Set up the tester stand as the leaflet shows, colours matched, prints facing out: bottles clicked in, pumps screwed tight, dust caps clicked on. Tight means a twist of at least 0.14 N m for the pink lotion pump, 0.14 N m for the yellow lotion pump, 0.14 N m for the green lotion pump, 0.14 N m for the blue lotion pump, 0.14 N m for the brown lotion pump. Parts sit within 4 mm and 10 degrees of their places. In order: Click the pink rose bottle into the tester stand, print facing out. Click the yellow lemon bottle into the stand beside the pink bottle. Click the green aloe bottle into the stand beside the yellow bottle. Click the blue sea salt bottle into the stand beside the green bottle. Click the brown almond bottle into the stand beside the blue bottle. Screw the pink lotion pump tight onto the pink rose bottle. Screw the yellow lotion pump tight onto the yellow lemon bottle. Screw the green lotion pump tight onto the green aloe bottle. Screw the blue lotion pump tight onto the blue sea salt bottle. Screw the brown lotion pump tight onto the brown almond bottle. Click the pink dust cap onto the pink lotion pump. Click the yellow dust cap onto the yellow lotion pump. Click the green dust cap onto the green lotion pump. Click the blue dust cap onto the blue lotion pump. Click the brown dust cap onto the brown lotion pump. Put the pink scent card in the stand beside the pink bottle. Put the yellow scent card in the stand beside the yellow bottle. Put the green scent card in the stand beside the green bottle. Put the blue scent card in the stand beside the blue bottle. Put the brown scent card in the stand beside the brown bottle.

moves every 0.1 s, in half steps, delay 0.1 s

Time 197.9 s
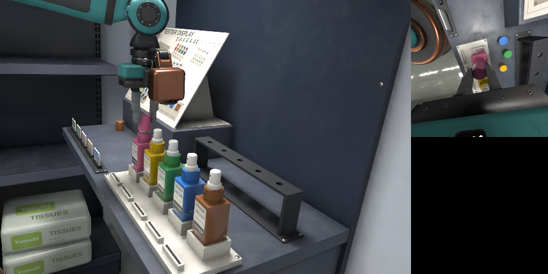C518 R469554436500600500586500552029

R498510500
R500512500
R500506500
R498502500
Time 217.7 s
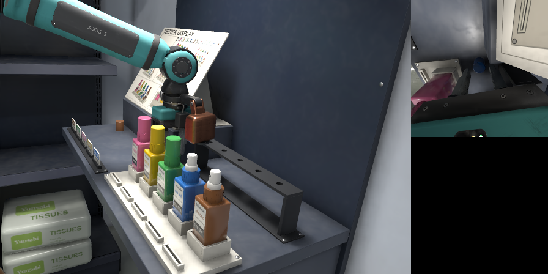C518 R485581454500600500578500562043

R498526500
R498516500
hold
R498500498
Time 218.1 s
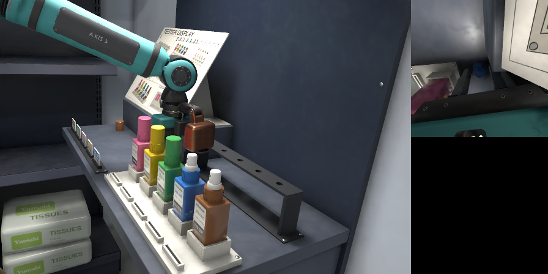C518 R485585454500600500578501563043

hold
R498498498500500500460
R498498500500500500460
R498498500500500500464
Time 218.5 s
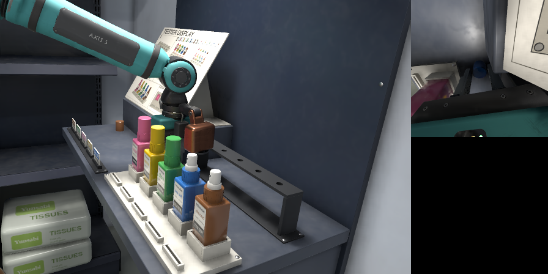C518 R484586454500600500578501563029

hold
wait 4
R500472498
R500442496
R501404486
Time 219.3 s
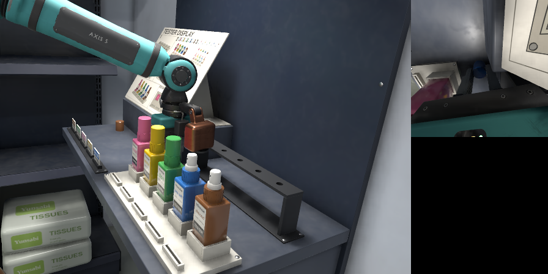C518 R485583454499600500578501563028

R504382474
R508372453
R512378431
R518396406
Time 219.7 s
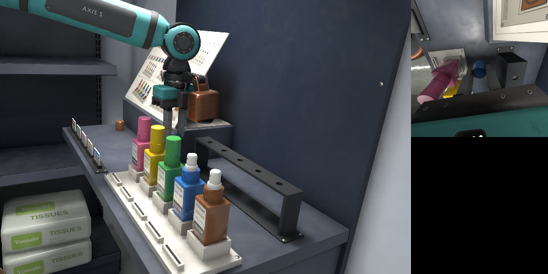C518 R486560447500600500578500563028

R521414390
R524430378
R525440371
R525444367
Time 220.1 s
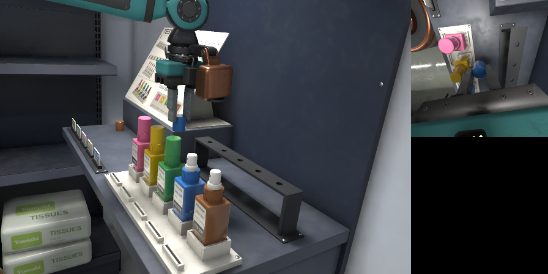C518 R490547426500600500578500563028

R525448367
R527452365
R527462367
R526488377
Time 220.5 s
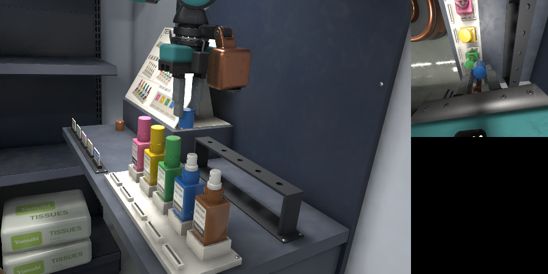C518 R495539405500600500578500563028

R519514396
R512532431
R505538463
R501526488
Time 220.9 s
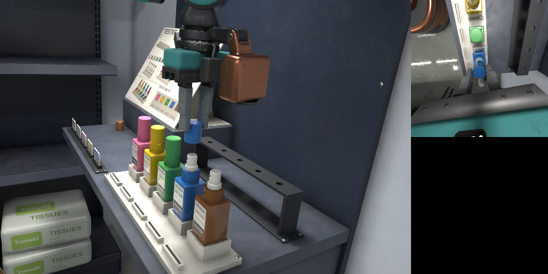C518 R498542388499600500578500563028

R498512498500500498500
R498502502
hold
hold
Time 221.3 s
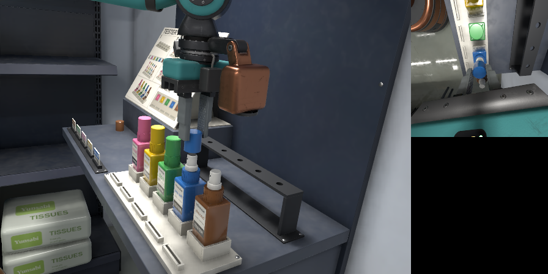C518 R498544387500600500578500562028

hold
hold
R498496502
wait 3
R498504502
R498512502
R498520502
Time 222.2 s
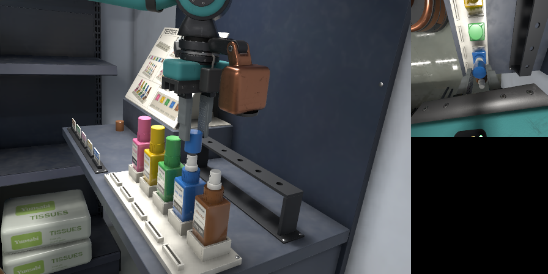C518 R498545387500600500578500562028

R496524500
R496526500
R496526500
R498522502
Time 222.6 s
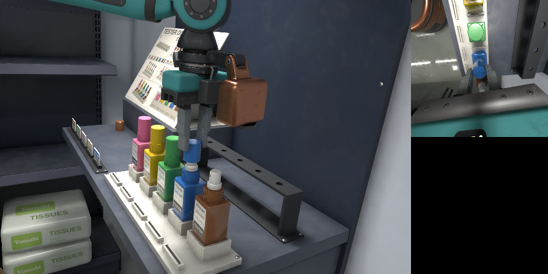C518 R498550387500600500578500562028

R498518502
R498516502
R498516502
R498512502
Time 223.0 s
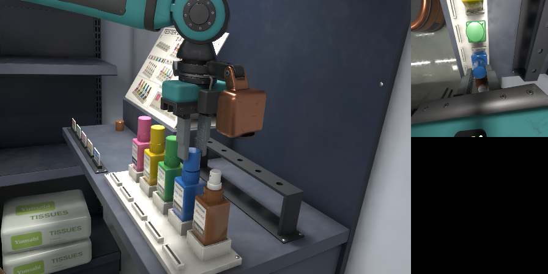C518 R498553387500600500578500562028

R498510502
R498506502
R498502502
R498500502
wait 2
R498498502500500500500
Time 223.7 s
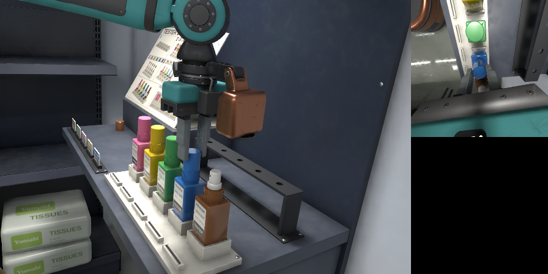C518 R498553387500600500578500563028

hold
hold
hold
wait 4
R498498502500500500514
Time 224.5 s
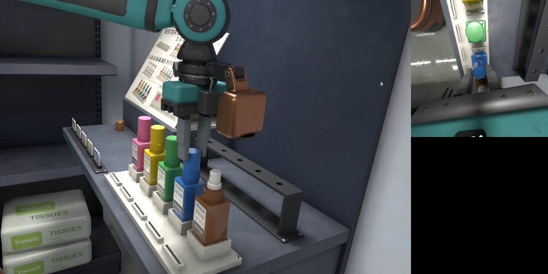C518 R498553387500600500578500562028

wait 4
R498496500
hold
hold
R496498500500500500494
hold
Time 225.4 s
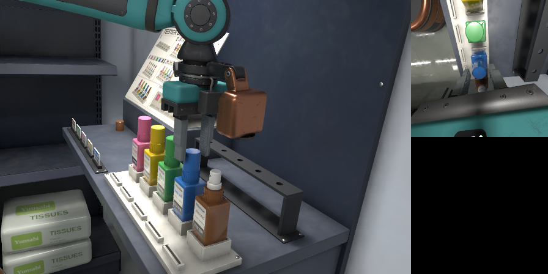C518 R498553387500600500578500562042

hold
R498496502
hold
R500498500
R500500500
R498514500
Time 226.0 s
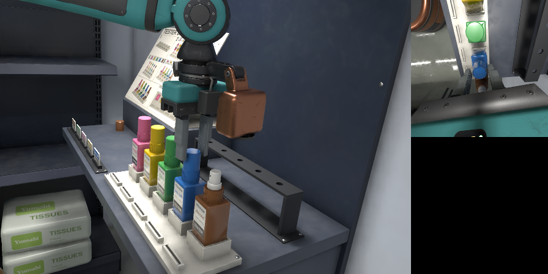C518 R498553387500600500578500562036

R498534500
R498544500
R498542500
R498532502
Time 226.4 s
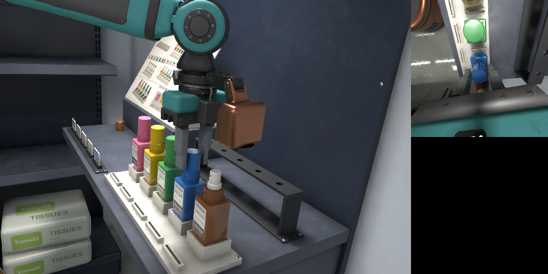C518 R498560387499600500578501562036

R496524502
R498518502
R498516500
R498514500
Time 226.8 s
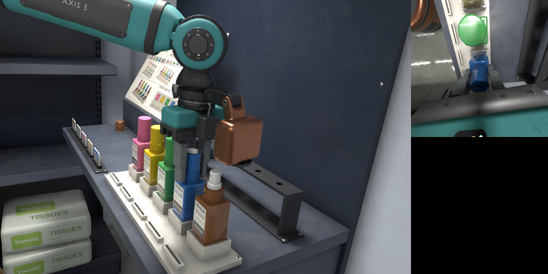C518 R498564387500600500578501562036

R498516500
R498518500500500500500
hold
R498512500
R498502500
R498498500
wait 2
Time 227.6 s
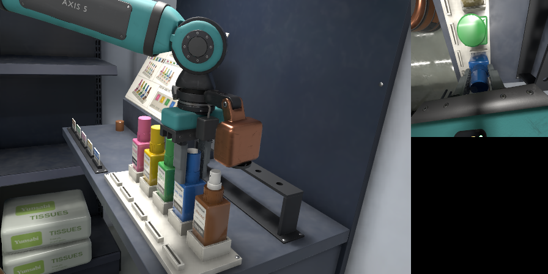C518 R498564387500600500578500563036

R498472500
R498442500
R496398500500492500500
R494372502500482500500
R493356511502464502500
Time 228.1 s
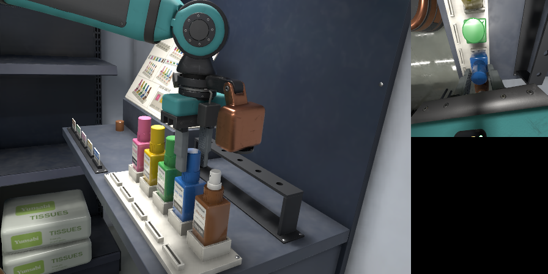C518 R498556387500600500577500563036

R488356523502448502515
R476370546502432504500
R462392571502424504500
R448438601502416504500
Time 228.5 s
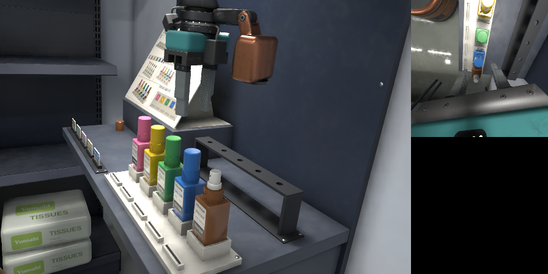C518 R497531391499600501556500583051

R442484619500412504500
R436522626501406506500
R437542628501404506500
R436550626501400506500
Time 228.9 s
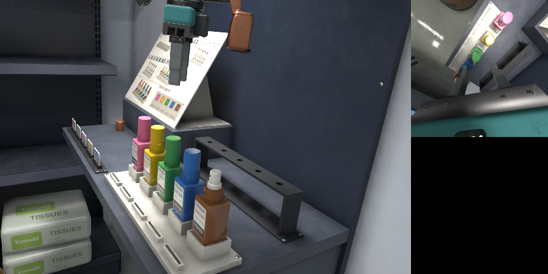C518 R487525410496600499506501600051

R436552626501398506500
R438552624499394506500
R438552624498392504500
R438552624498390504500
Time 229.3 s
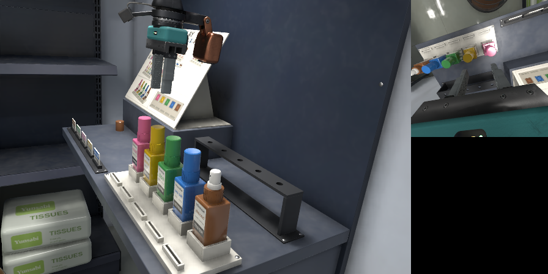C518 R477534432494600495445501584051

R438552624496390504500
R440552623496390502500
R442552623496390502500
R442552625496390502500
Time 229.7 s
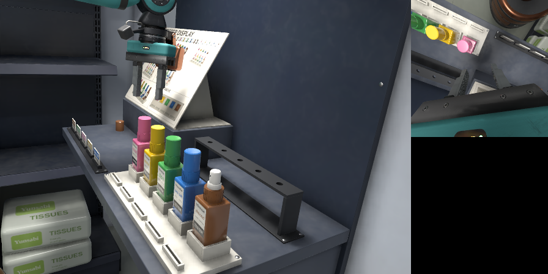C518 R466543454497599489405501530051

R442552625496392500500
R440552625496394500500
R440552625498396498500
R441552627498398498500
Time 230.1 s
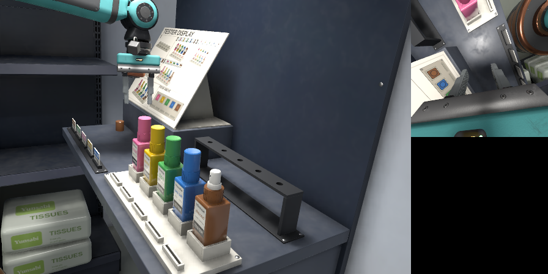C518 R456553477506599486407500464051

R443552627498400498500
R443552627498404498500
R443552627500410496500
R441552627502416496500
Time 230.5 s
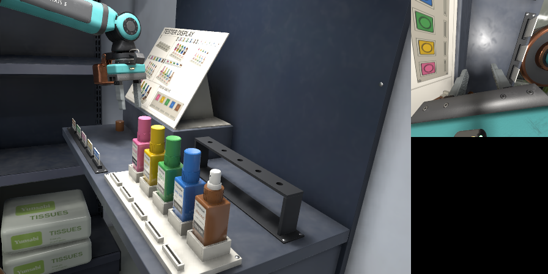C518 R446562500515598490446499416051

R441554627502420498500
R444552619502430498500
R451552605502440498500
R462546577502456498500
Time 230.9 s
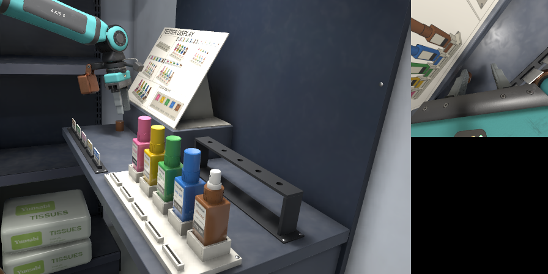C518 R436571523520598498492499400051

R474536550502470500500
R486522525502484500500
hold
hold
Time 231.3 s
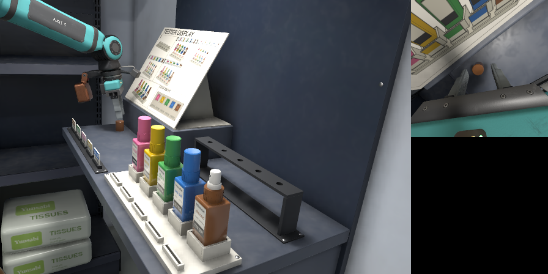C518 R431579534521598502514500401051

R498498500
hold
hold
hold
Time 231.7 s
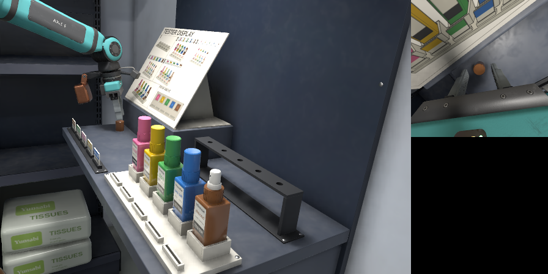C518 R431579534521598503515500401051

R500496496
R499496494
hold
hold
hold
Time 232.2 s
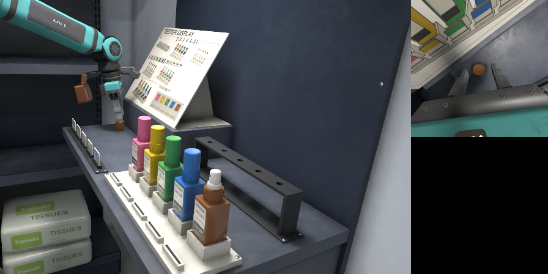C518 R431579534521598503515500401051

R498516498
R498534498
R498544498
R498538496
R498522496
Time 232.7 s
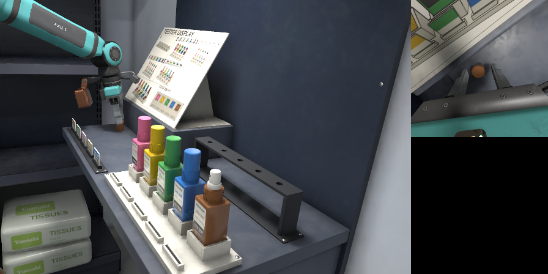C518 R431584534521598503515500401051

hold
hold
hold
R500498498500500500460
